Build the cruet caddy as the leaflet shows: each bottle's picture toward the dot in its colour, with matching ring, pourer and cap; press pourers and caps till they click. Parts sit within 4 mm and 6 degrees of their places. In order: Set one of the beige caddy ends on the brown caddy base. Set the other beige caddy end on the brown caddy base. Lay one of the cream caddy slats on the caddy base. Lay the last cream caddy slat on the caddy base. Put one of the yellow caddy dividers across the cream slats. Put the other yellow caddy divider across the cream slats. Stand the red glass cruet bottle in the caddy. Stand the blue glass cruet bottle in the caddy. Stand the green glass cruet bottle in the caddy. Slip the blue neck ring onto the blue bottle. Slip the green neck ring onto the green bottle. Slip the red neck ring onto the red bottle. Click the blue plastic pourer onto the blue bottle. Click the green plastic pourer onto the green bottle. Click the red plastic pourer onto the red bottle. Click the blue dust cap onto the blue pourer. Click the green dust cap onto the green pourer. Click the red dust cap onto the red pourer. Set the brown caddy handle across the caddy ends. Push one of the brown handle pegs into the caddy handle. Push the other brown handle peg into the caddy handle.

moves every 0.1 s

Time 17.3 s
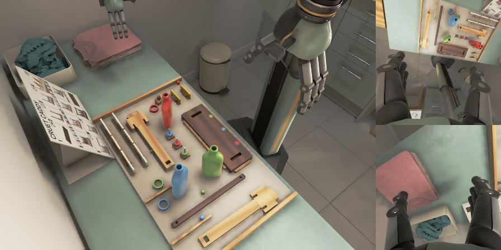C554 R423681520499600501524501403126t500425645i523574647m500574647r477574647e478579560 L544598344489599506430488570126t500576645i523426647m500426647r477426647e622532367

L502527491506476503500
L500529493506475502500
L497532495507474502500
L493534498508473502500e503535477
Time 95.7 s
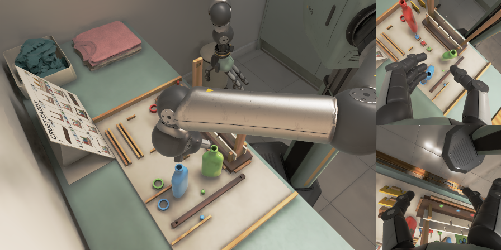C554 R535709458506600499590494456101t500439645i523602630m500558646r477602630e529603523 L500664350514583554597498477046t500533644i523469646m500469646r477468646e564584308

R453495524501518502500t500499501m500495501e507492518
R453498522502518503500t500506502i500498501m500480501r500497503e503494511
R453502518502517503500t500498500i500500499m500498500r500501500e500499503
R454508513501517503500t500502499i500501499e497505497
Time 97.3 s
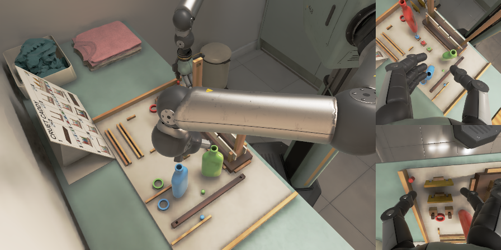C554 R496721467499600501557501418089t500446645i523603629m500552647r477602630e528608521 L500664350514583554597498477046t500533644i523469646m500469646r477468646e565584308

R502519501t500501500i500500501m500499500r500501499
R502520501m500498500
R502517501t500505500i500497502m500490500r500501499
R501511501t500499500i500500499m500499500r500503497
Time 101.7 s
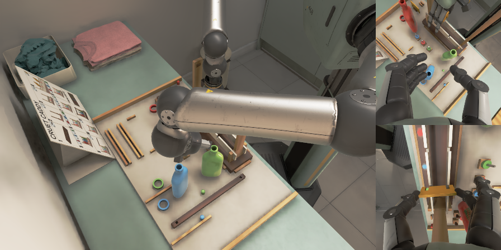C554 R521707414500600501420501440070t500453645i523578645m500541646r477582644e524608481 L500664350514583554597498477046t500533644i523469646m500469646r477468646e565584308

R499502500499504501500
hold
hold
hold
hold
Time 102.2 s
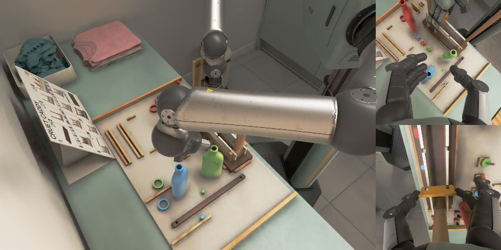C554 R521707414500600501419500442070t500453645i523578645m500541646r477582644e524608481 L500664350514583554597498477046t500533644i523469646m500469646r477468646e565584308

R500500502499500501500
R499500503
R500501503e500498500
R501502501500500501500
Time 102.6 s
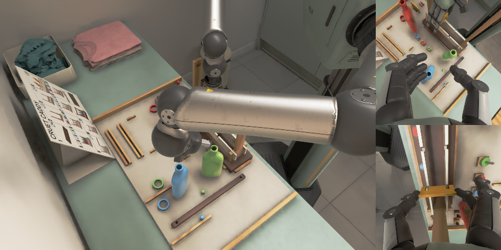C554 R520708414499600500419499442070t500453645i523578645m500541646r477582644e524608482 L500664350514583554597498477046t500533644i523469646m500469646r477468646e565584308

R501502500
R501502501
R501501501
R501502501
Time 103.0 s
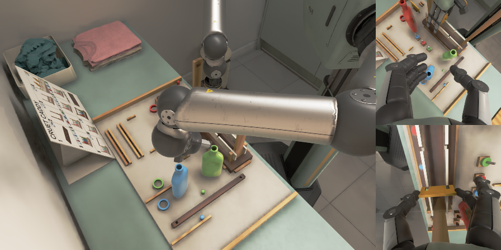C554 R520709414498600500419498442070t500453645i523578645m500541646r477582644e524608481 L500664350514583554597498477046t500533644i523469646m500469646r477468646e565584308

R501503501
R501504502
R501504502
R501505501
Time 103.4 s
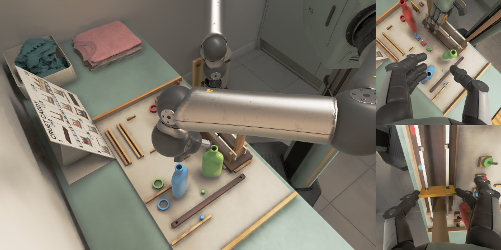C554 R520711414498600500419498442070t500453645i523578645m500541646r477582644e524610481 L500664350514583554597498477046t500533644i523469646m500469646r477468646e564584308

R501505501
R501504501
R501502501
R501502501
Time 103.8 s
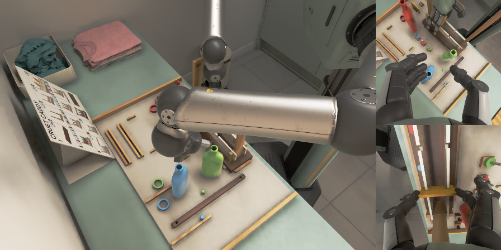C554 R520713414498600500419499442070t500453645i523578645m500541646r477582644e524611481 L500664350514583554597498477046t500533644i523469646m500469646r477468646e565584308

hold
R501501501
R501503501
R501505501
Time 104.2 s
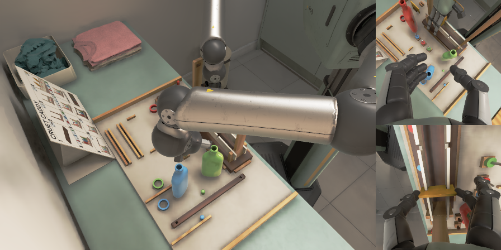C554 R520714414498600500419498442070t500453645i523578645m500541646r477582644e524611481 L500664350514583554597498477046t500533644i523469646m500469646r477468646e565584308

R501499501
hold
hold
hold
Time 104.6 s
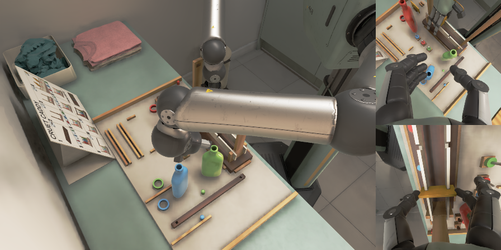C554 R520714414498600500419499442070t500453645i523578645m500541646r477582644e524612481 L500664350514583554597498477046t500533644i523469646m500469646r477468646e564584308

hold
hold
hold
R501500500502500500500
R502500499506500501500
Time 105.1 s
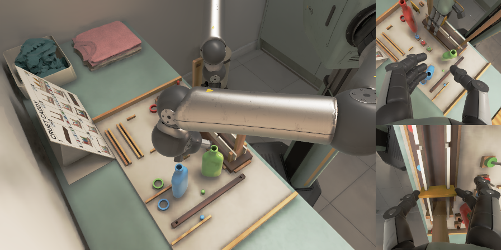C554 R520714414498600501419499442070t500453645i523578645m500541646r477582644e525612480 L500664350514583554597498477046t500533644i523469646m500469646r477468646e565584308

hold
R502499500502500501500
hold
R501500502
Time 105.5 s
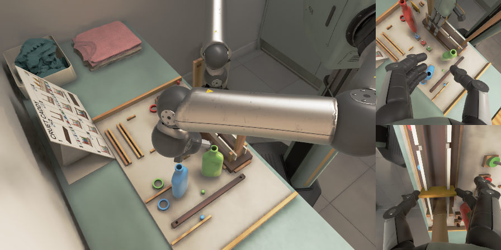C554 R520714414497600506419501442070t500453645i523578645m500541646r477582644e525611475 L500664350514583554597498477046t500533644i523469646m500469646r477468646e564584308

hold
R501500501
R501500500
R501501501
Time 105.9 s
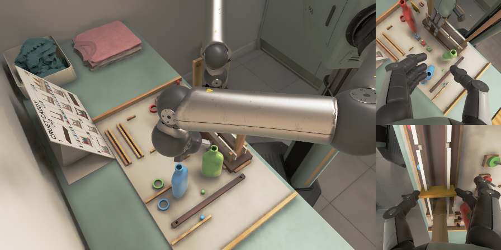C554 R520714414497600506419501442070t500453645i523578645m500541646r477582644e525611475 L500664350514583554597498477046t500533644i523469646m500469646r477468646e565584308

hold
hold
R501502501
R501503501
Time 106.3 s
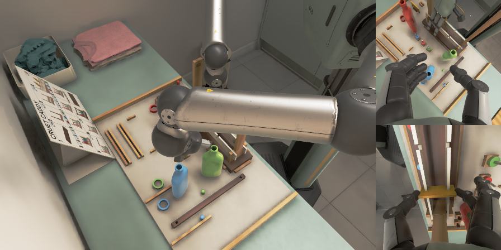C554 R520714414497600506419501442070t500453645i523578645m500541646r477582644e525611475 L500664350514583554597498477046t500533644i523469646m500469646r477468646e564584308

R501499501
hold
hold
hold
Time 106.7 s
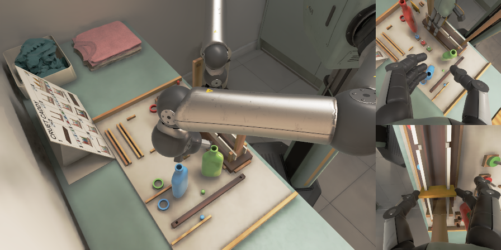C554 R520714414497600506419501442070t500453645i523578645m500541646r477582644e525611475 L500664350514583554597498477046t500533644i523469646m500469646r477468646e564584308

hold
hold
hold
hold
R501500501501501500500
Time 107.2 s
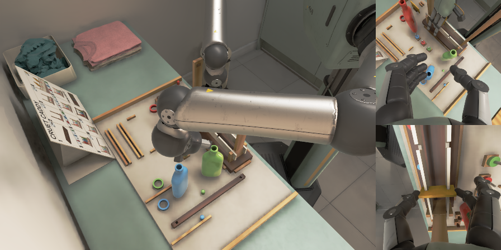C554 R520714414497600506419501442070t500453645i523578645m500541646r477582644e525611475 L500664350514583554597498477046t500533644i523469646m500469646r477468646e564584308

R501500501502501500500
hold
hold
hold
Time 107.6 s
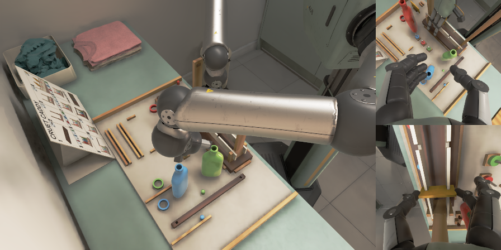C554 R520714414497600508418502443070t500453645i523578645m500541646r477582644e525611474 L500664350514583554597498477046t500533644i523469646m500469646r477468646e564584308

R501501502
hold
R501501501
hold
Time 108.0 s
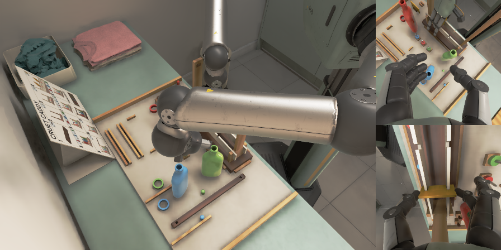C554 R520714414497600508418502443070t500453645i523578645m500541646r477582644e525611474 L500664350514583554597498477046t500533644i523469646m500469646r477468646e564584308

R501502500
hold
R502503501
R501504501
R501499501
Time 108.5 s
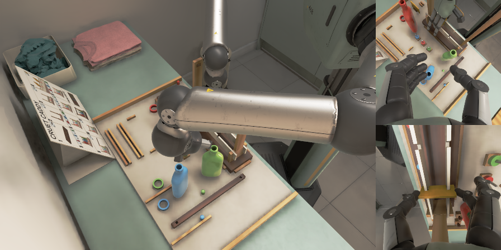C554 R520714414497600508418502443070t500453645i523578645m500541646r477582644e526612474 L500664350514583554597498477046t500533644i523469646m500469646r477468646e564584308

hold
hold
hold
hold
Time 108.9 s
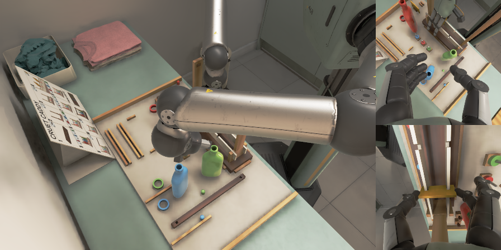C554 R520714414497600508418502443070t500453645i523578645m500541646r477582644e526612474 L500664350514583554597498477046t500533644i523469646m500469646r477468646e564584308

hold
hold
R501500501501500500500
R502500500503500501500e503495488
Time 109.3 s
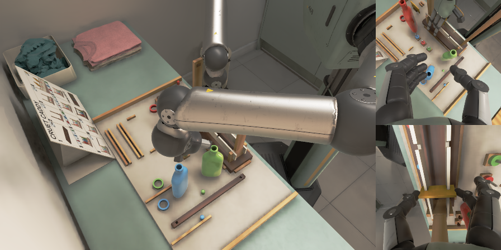C554 R520714414497600509418503443070t500453645i523578645m500541646r477582644e526612474 L500664350514583554597498477046t500533644i523469646m500469646r477468646e565584308

R502500500503500501500e503492488
Re501494491
hold
R502500502
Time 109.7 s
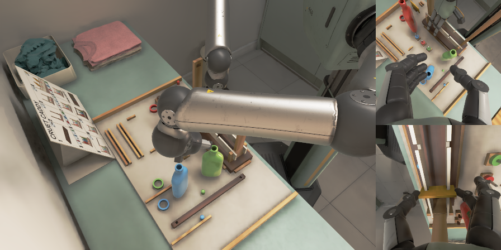C554 R520714414496599511418503443070t500453645i523578645m500541646r477582644e526609470 L501664350514583554597498477046t500533644i523469646m500469646r477468646e565585308

hold
R502501500
R501501500
hold
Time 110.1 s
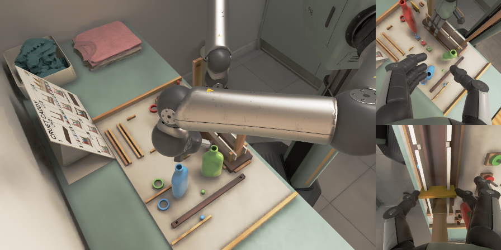C554 R520714414496599511418503443070t500453645i523578645m500541646r477582644e526609470 L500664350514583554597498477046t500533644i523469646m500469646r477468646e565585308

R500501501
R500502502
R501502502
R501499501
